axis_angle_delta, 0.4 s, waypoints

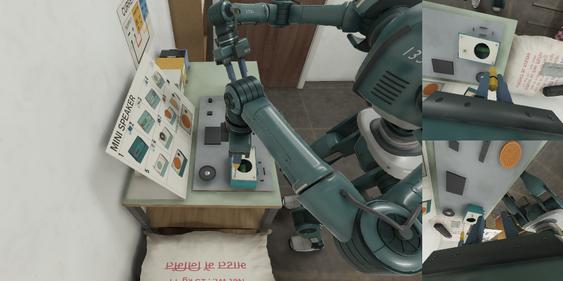R 457 -133 1021, -31 39 -87, -77 -64 -1, 37. L 475 158 996, 0 0 -100, 5 100 0, 16. Base. Camera 517 496 1489, 5 -62 -78, -100 -4 -3

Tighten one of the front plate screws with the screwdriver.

right position: 0.0 0.0 0.0
left position: 0.0 -0.1 0.5; rotation: -0.01 0.00 1.00 43.1; gripper: 0.0
base: 0.0 0.0 0.0
